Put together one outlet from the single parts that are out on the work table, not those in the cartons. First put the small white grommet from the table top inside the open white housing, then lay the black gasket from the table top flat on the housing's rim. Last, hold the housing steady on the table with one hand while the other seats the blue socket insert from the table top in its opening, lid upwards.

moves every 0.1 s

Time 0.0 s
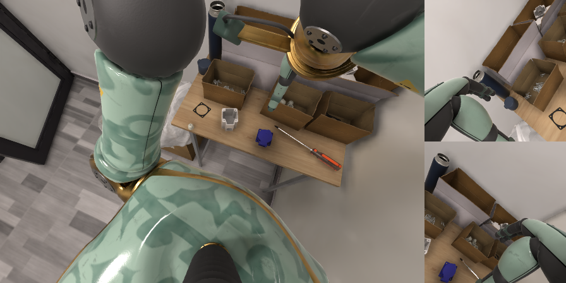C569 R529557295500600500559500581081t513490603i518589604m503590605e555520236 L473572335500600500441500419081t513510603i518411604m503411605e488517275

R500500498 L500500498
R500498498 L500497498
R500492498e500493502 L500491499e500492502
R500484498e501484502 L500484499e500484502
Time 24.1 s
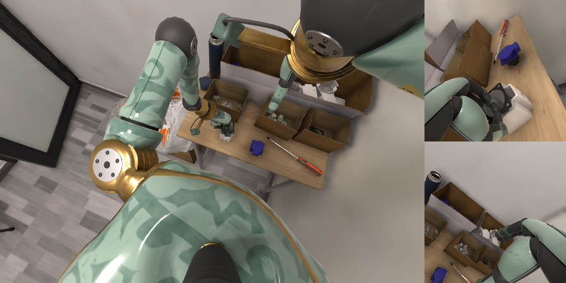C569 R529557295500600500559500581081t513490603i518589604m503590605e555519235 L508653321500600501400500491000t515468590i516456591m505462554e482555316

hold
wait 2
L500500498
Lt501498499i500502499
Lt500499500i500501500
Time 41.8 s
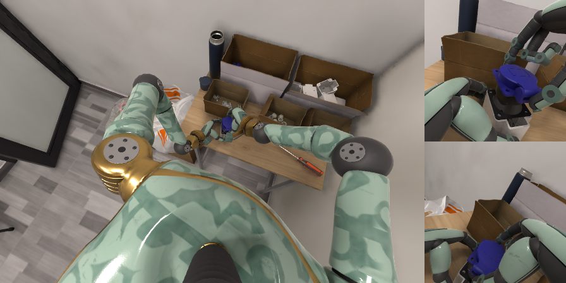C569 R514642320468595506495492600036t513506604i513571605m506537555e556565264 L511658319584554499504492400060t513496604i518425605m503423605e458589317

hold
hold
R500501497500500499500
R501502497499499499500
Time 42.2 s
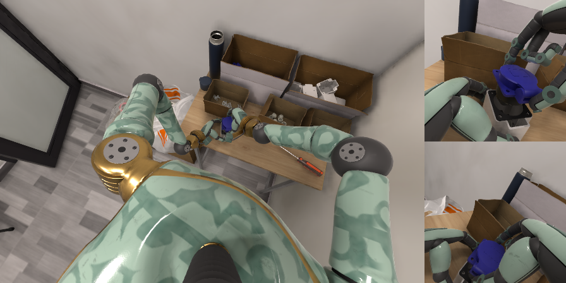C569 R514642320469595506495492600036t513506604i513571605m506537555e555565264 L511658319584554499504492400060t513497604i518425605m503423605e458589317

R501502497
hold
hold
hold
hold
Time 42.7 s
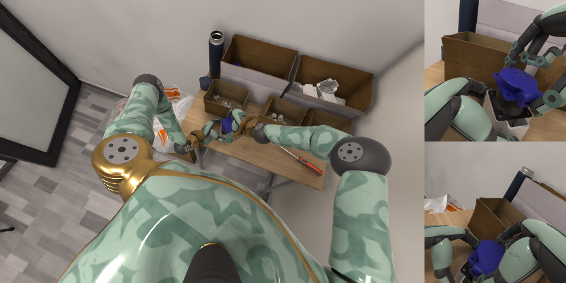C569 R514643320469595505494493600036t513506604i513571605m506537555e555565264 L511658319584554499504492400060t513497604i518425605m503423605e458589317

R500503498
R500506498
R500507498
R500505498
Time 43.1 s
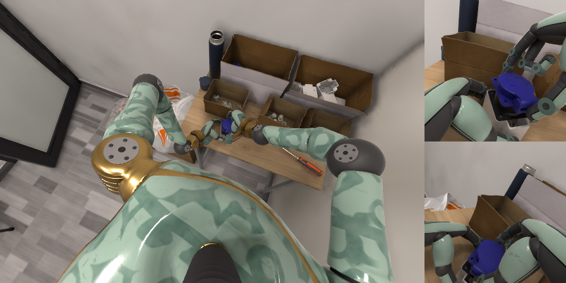C569 R514645320469595505494493600036t513506604i513571605m506537555e555567264 L511658319584554499504492400060t513496604i518425605m503423605e458589317

R500503498
hold
hold
R501498498
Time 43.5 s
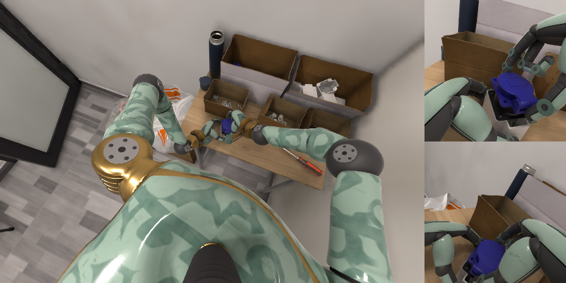C569 R514645320469595505494493600036t513506604i513570605m506537555e555568265 L512658320584554499504492400060t513496604i518425605m503423605e459589317

R501495498
hold
R500498498
hold
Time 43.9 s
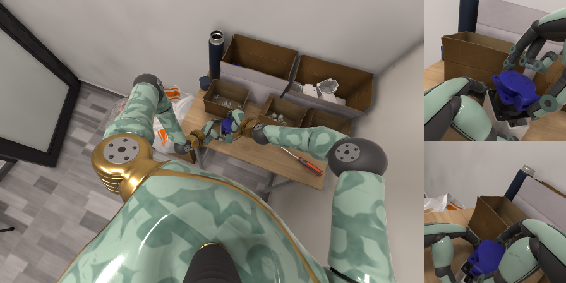C569 R514644320469595505494493600035t513506604i513571605m506537555e555566264 L511658319584554499504492400060t513496604i518425605m503423605e458589317

hold
hold
hold
R500501498
R500503497
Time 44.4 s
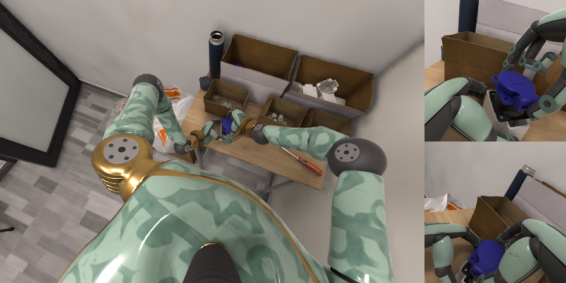C569 R514644320469595505494493600035t513506604i513571605m506537555e555566264 L511658319584554499504492400060t513496604i518425605m503423605e458589317

R501504497
R501504498
hold
hold
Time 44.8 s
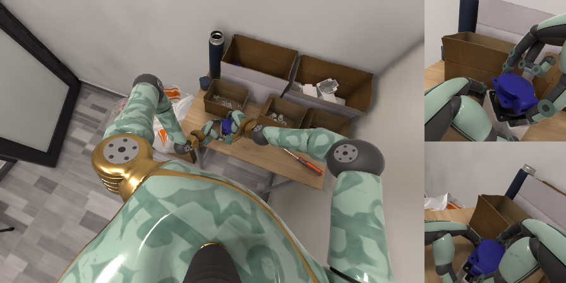C569 R514645320469595505494493600035t513506604i513571605m506537555e555568264 L511658320584554499504492400060t513496604i518425605m503423605e458589317

R500499498
R500496498
R501496498
Lt502492500i499506500
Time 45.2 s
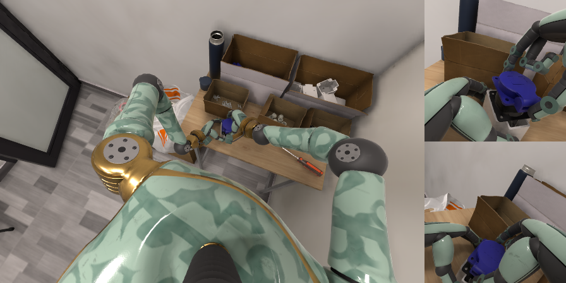C569 R514644319469595505494493600035t513506604i513571605m506537555e555566264 L511658319584554499504491400060t513496604i518425605m503423605e458589317

hold
hold
hold
R500501498
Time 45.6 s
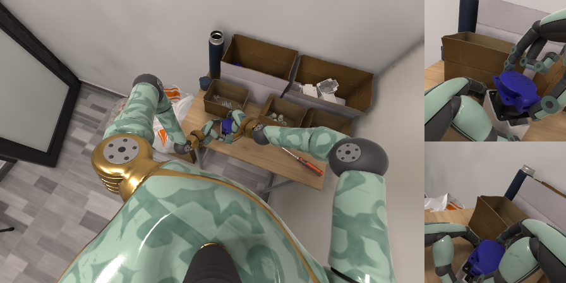C569 R514644319469595505494493600035t513506604i513571605m506537555e555566264 L511658319584554499504492400060t514497604i517425605m503423605e458589317

R500503498 Lt499492500
R501504498
R501503498
hold
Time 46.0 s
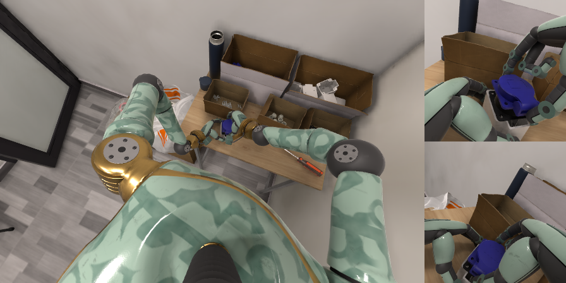C569 R514646319469595505494493600035t513506604i513571605m506537555e555568264 L511658319584554499504492400060t513497604i517425605m503423605e458589317

hold
R500500498
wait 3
R500505499
R499511500
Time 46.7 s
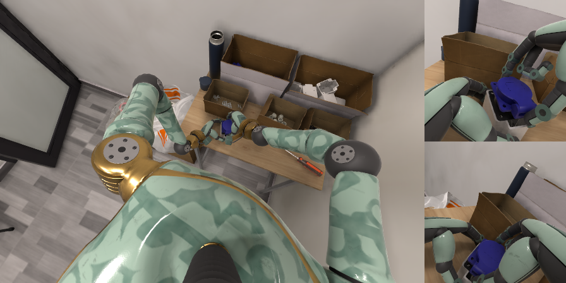C569 R514648320469595505494493600035t513506604i513570605m506537555e555569264 L511658319584554499504492400060t513496604i517425605m503423605e458589317

R499511499
R500507498
R501504498
hold
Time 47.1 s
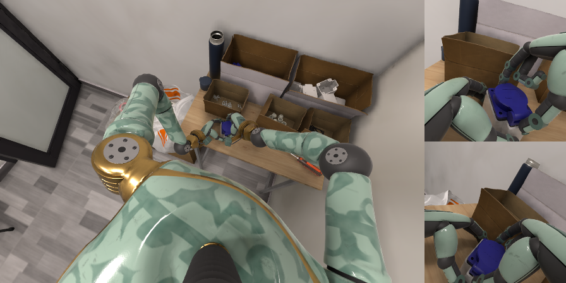C569 R514650320469595505494493600036t513505604i513570605m506537555e555572265 L511658320584554499504492400060t513496604i517425605m503423605e458589317

hold
R500501499t500506500i500495500
Rt500502500i500498500
Rt500499500i500501500
Rt500498500i500502500
R500500498t500497500i500504500
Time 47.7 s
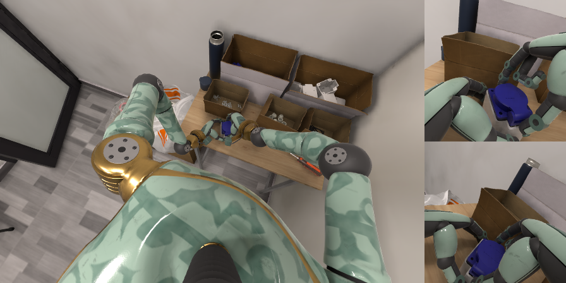C569 R514650320469595505494493600039t513503604i513572605m506537555e555572265 L511658320584554499504492400060t513496604i517425605m503423605e458589317

R500500498t500496500i500505500
Rt500495500i500507500m500500503
Ri500505500m500500505
Rt499500500m500500505
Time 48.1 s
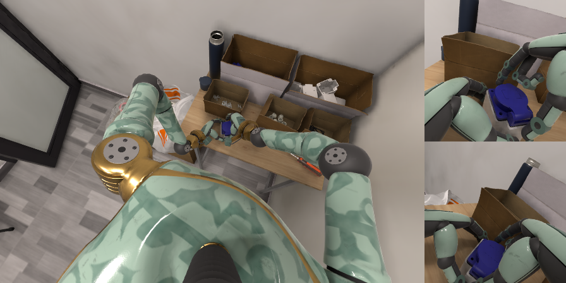C569 R514650320469595505494493600047t513498604i513579605m506537558e555572264 L511658320584554499504492400060t513497604i517425605m503423605e458589317

Rm500500505
hold
R500499497
hold
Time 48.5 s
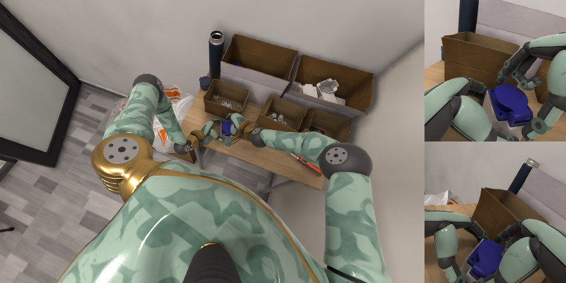C569 R514650320469595505494493600046t512499604i513579605m506537562e555572264 L511658319584554499504492400060t513496604i517425605m503423605e458589317

hold
hold
R501494498 Lt500496500i500503500m500501500
R501487497e502490500 Lt499500500i500501500m500501500
R502481494e504484499 Lt500501500i500498500m500498500
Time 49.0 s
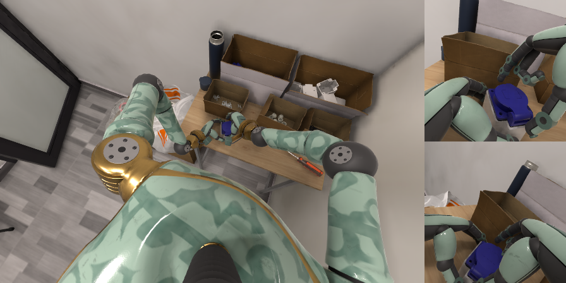C569 R514647319469595505494493600046t512499604i513579605m506537562e555569264 L511658319584554499504492400061t512497604i517425605m503423605e458589317

R503478489e507479497 Lt500503500i500497500m500497500
R506478481e513479494 Lt500504500i500496500m500495500
R508480476e517480491 Lt500508500i500492500m500492500
R506485480e512486493 Lt500506500m500496500
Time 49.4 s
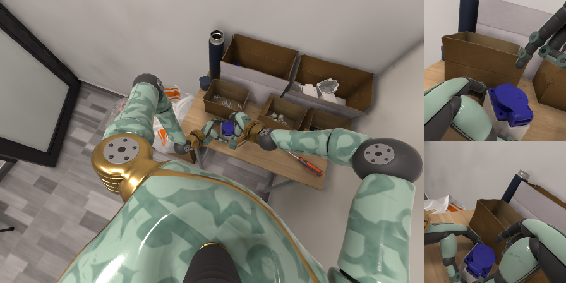C569 R516638312469595505494493600046t512499604i513579605m506537562e562560261 L511658319584554499504492400071t512502604i517419605m503417606e458589317

R504491486500500500500e508492495 Li500496500
R502496493
Lm501500500
hold
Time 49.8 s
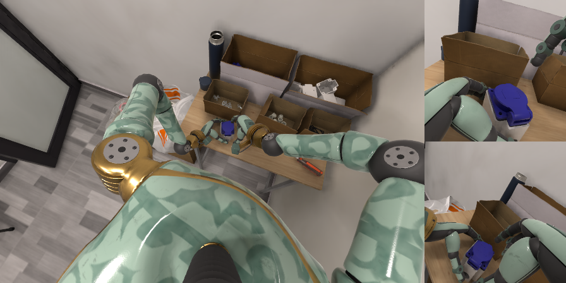C569 R517635309469595505494493600046t512499604i513579605m506537562e564558260 L511658320584554499504491400078t512506604i517415605m503416605e458589317

R500500498
L500499498
L495495498
L488491498
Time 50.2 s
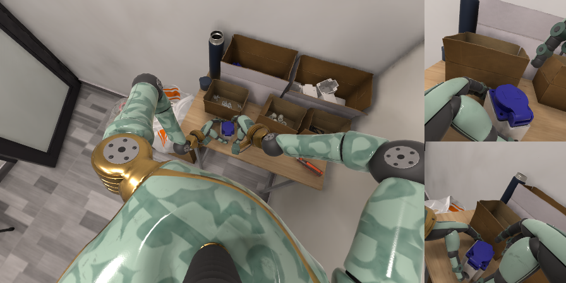C569 R517635309469595505494493600046t512499604i513579605m506537562e564558260 L510657319584554499504492400078t512506604i517415605m504416605e457588317

L482488496
L478484495
L477479492
L479476489
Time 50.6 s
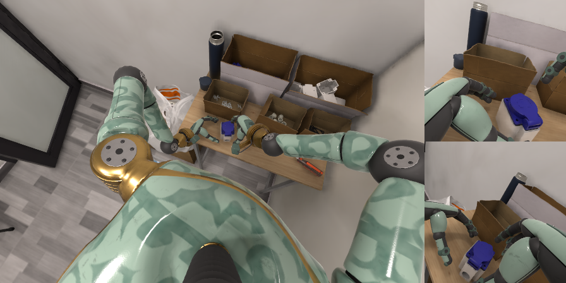C569 R517635309469595505494493600046t512499604i513579605m506537562e564558260 L501650318584554499504491400078t512506604i517415605m504416605e448582317

L484480489
L490487492e483491495
L496493496
L499498498
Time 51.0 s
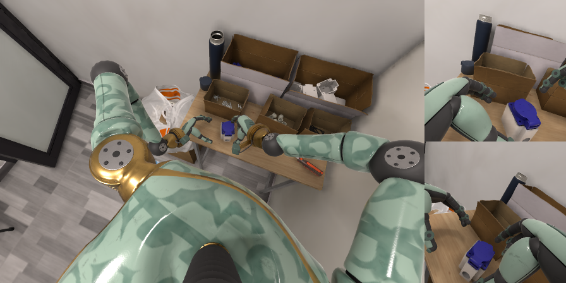C569 R517635309469595505494493600046t512499604i513579605m506537562e564558260 L496644315584554499504491400078t512506604i517415605m504416605e441577316

hold
hold
hold
hold
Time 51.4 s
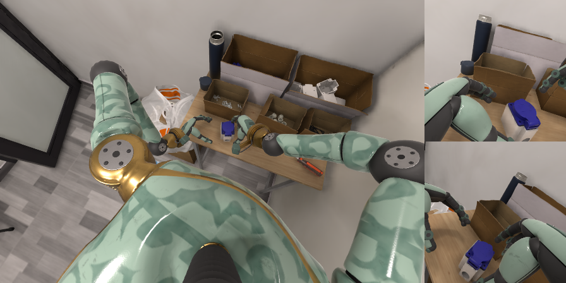C569 R517635309469595505494493600046t512499604i513579605m506537562e564558260 L496644315584554499504491400078t512506604i517415605m504416605e441577315

hold
hold
hold
hold
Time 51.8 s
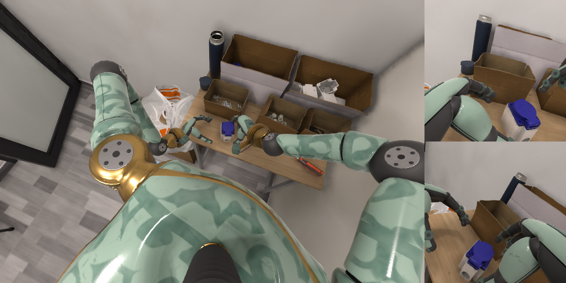C569 R517635309469595505494493600046t512499604i513579605m506537562e564558260 L496644315584554499504491400078t512506604i517415605m504416605e441577316

hold
hold
hold
hold
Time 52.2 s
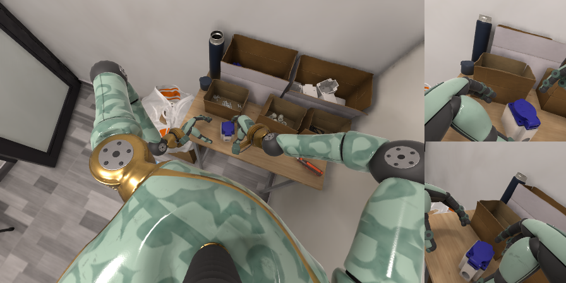C569 R517635309469595505494493600046t512499604i513579605m506537562e564558260 L496644315584554499504491400078t512506604i517415605m504416605e441577316

done
